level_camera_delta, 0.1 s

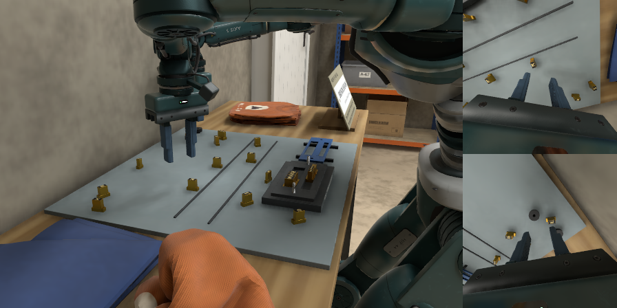R -104 279 1095, 0 100 -1, -63 1 78, 39. L -103 265 743, 0 100 1, -80 0 -59, 39. Base. Camera 355, 0 34 94, 100 1 0

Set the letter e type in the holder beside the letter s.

R483516522500500500500 L500500500 B500500500
